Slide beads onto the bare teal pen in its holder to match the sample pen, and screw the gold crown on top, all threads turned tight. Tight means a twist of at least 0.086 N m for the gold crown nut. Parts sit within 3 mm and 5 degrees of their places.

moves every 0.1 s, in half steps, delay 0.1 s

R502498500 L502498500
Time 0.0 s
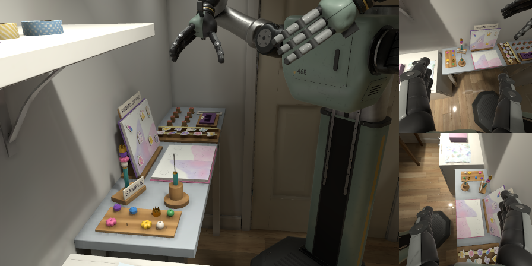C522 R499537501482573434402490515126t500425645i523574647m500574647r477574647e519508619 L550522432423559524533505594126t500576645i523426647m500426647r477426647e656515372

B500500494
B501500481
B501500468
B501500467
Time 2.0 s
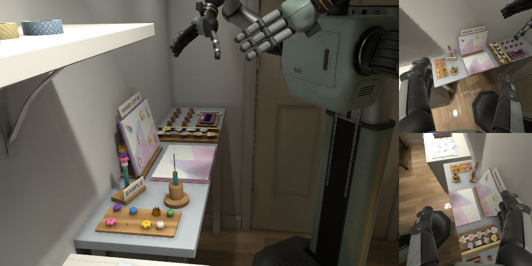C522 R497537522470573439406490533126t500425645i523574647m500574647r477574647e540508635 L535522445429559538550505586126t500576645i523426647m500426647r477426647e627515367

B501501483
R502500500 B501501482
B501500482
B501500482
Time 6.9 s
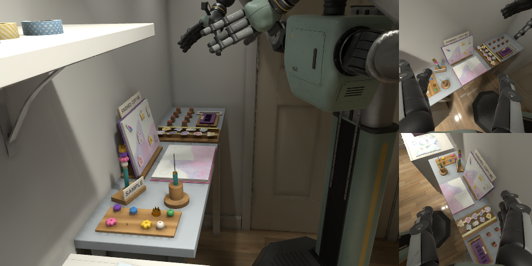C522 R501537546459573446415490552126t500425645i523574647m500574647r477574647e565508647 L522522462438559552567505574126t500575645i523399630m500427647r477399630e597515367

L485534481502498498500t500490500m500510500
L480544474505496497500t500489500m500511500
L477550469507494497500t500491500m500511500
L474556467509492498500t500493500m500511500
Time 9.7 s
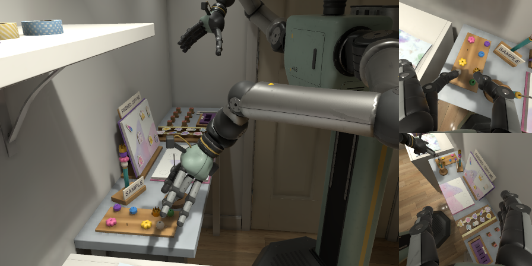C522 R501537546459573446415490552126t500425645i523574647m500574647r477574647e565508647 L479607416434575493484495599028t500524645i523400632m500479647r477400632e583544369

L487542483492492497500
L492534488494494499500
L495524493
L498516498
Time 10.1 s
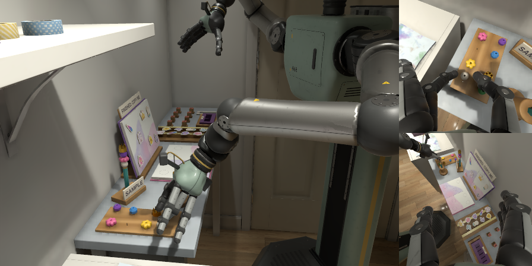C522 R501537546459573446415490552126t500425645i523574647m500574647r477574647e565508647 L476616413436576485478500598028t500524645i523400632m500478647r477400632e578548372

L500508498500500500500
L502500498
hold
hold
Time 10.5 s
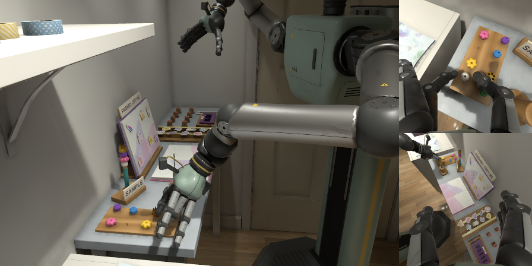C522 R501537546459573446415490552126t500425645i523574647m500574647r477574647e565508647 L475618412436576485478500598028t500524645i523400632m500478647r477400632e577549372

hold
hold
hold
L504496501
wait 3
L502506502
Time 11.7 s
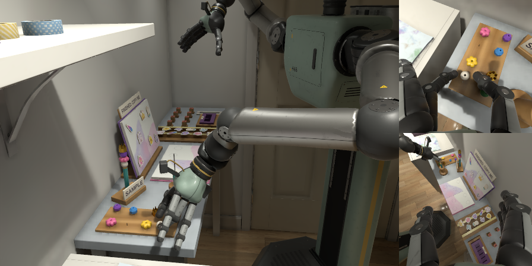C522 R501537546459573446415490552126t500425645i523574647m500574647r477574647e565508647 L475621413436576485478500598028t500524645i523400632m500478647r477400632e578550372

L502508500
L502502500
hold
hold
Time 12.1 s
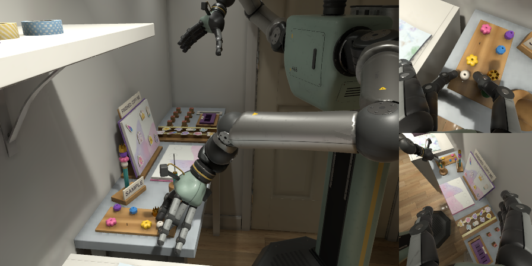C522 R501537546459573446415490552126t500425645i523574647m500574647r477574647e565508647 L476623413436576485478500598028t500524645i523400632m500478647r477400632e578551373

Lt500498500i500497497m500503500r500497497
Lt500495500m500506500
L500498498t500495500
Lt500495500i500497497m500506500r500497497
Lt500495500m500506500
Lt500495500m500506500
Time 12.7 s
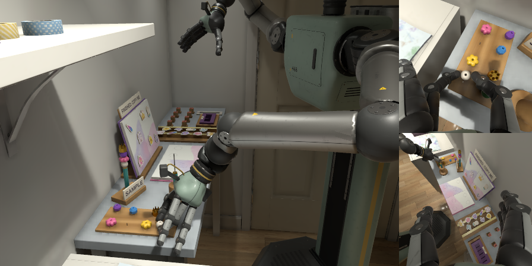C522 R501537546459573446415490552126t500425645i523574647m500574647r477574647e565508647 L475623413436576485478500598018t500519645i523401632m500483647r477401632e578551373

Lt500498499i500497497m500504498r500497497
Lt500497498i500499499m500506497r500499499
Li500501501r500501501
L502494500i500501501m500505498r500501501
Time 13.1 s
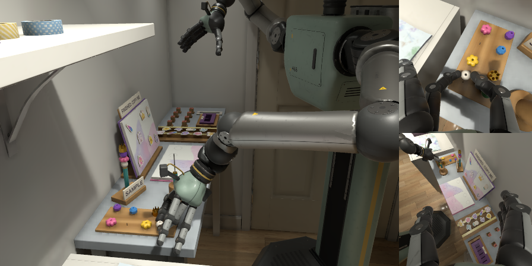C522 R501537546459573446415490552126t500425645i523574647m500574647r477574647e565508647 L475622413436576485478500598016t500519645i523401633m500485647r477401633e578551373

L502488502t500497499i500501501r500501501
L501468504
L502450509
L505428519500502500500
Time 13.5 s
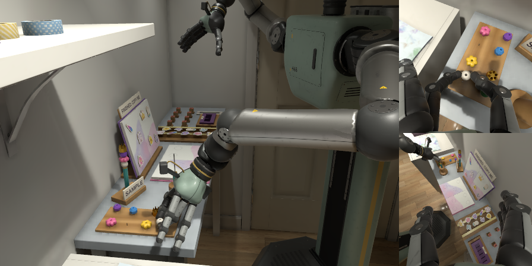C522 R501537546459573446415490552126t500425645i523574647m500574647r477574647e565508647 L475619413436576485478500598016t500519645i523403634m500485647r477403634e577550373

L506410534e473464503
L508408544500504500500e463458514
L508410554e454458516
L509418563500504500500e447440523
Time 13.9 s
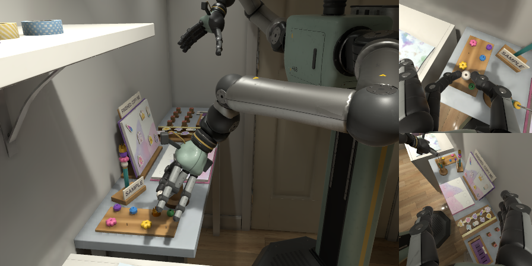C522 R501537546459573446415490552126t500425645i523574647m500574647r477574647e565508647 L477602420435575487480500598016t500519645i523403634m500485647r477403634e573543373

L510426569e442416530
L512442567498502498500e445420537
L509456565e450424540
L509486548e464452532
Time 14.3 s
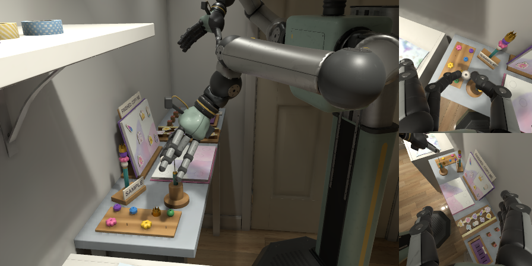C522 R501537546458573446415490552126t500425645i523574647m500574647r477574647e565508647 L479586434435575488482500598016t500519645i523403634m500485647r477403634e562527379

L506494532e478470520
hold
L504500503
hold
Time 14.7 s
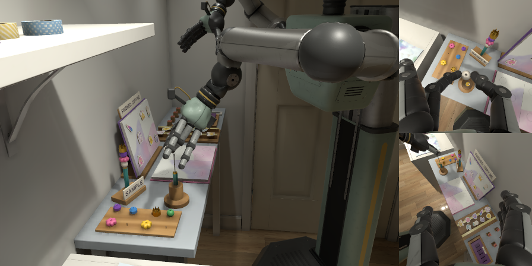C522 R501537546459573446415490552126t500425645i523574647m500574647r477574647e565508647 L480585441436576488483500598016t500519645i523403634m500485647r477403634e557520384

hold
hold
L509500506
L516500511e497488504
L518500513e497480506
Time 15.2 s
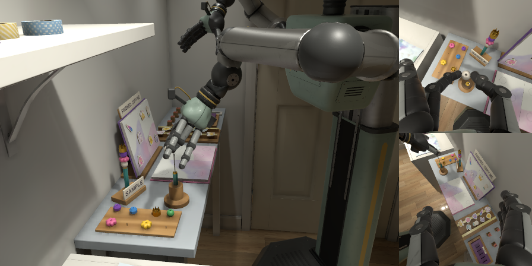C522 R501537546459573446415490552126t500425645i523574647m500574647r477574647e565508647 L480585442436576488482500598016t500519645i523403634m500485647r477403634e556520385

L516500513e497478506
L513502508e497482506
L508502503e500488502
L504504501e502486500
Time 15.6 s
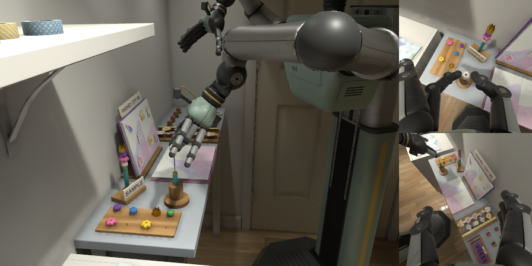C522 R501537546459573446415490552126t500425645i523574647m500574647r477574647e565508647 L483586444436576488483500598016t500519645i523403634m500485647r477403634e555515386

L502506500e500490502
L502506500e500490502
L502510498e500492502
L502520498e500492502
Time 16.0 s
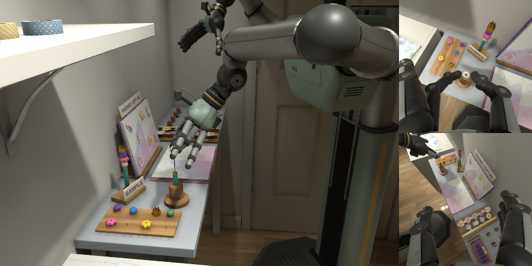C522 R501537546459573446415490552126t500425645i523574647m500574647r477574647e565508647 L483587445436576488483500598016t500519645i523403634m500485647r477403634e555513387

L502530498e498500500
L502534498
L502536498
L502536500
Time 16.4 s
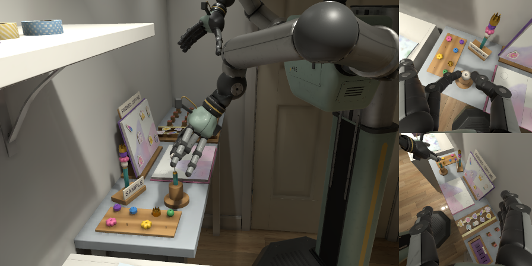C522 R501537546459573446415490552126t500425645i523574647m500574647r477574647e565508647 L483593444436576488483501598016t500519645i523403634m500485647r477403634e554513388

L504534501
L504524499
L504512499
hold
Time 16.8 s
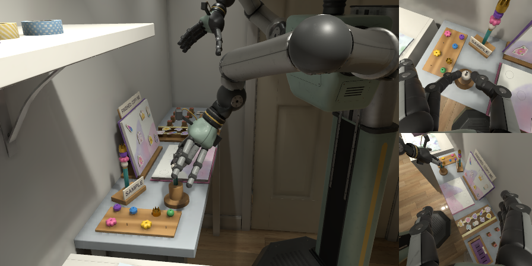C522 R501537546459573446415490552126t500425645i523574647m500574647r477574647e565508647 L483600444436576488482501598016t500519645i523403634m500485647r477403634e553518388

hold
hold
hold
L500498500500502500500t500498499m500502499
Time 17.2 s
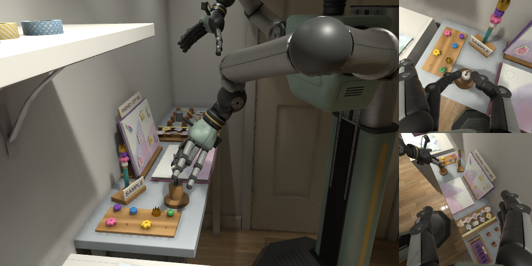C522 R501537546459573446415490552126t500425645i523574647m500574647r477574647e565508647 L484601444436576488482500598016t500519645i523403634m500485647r477403634e553518388

Lt500499500m500501500
Lt500501500m500499500
L502496498
L497484495t500502500m500499500
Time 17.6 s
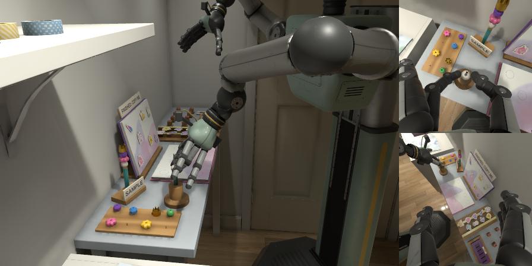C522 R501537546459573446415490552126t500425645i523574647m500574647r477574647e565508647 L483601445436576489483501599018t500519645i523403634m500484647r477403634e553518388

L486472487t500502500m500499500
L463474469502502502500t500505500m500495500
L440488452502506502500t500507500i500497497m500491500r500497497
L427508444500508500500i500496496r500496496
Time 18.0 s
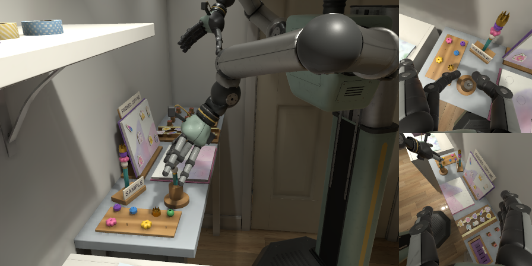C522 R501537546459573446415490552126t500425645i523574647m500574647r477574647e565508647 L477596440435575490484500599023t500522645i523403634m500482647r477403634e556517386

L423522441500510502500t500503500e515522484
L423532443500512502500
L427538446499514504500i500496497r500496497
L432544449501514504500
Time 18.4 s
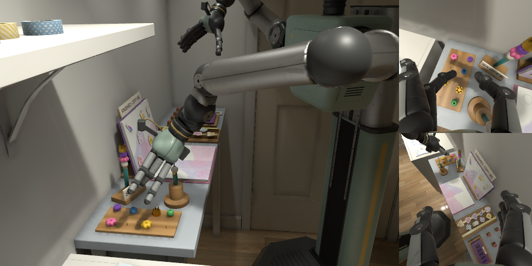C522 R501537546459573446415490552126t500425645i523574647m500574647r477574647e565508647 L460601428434575494492501600034t500526645i523404634m500475647r477404634e559522382

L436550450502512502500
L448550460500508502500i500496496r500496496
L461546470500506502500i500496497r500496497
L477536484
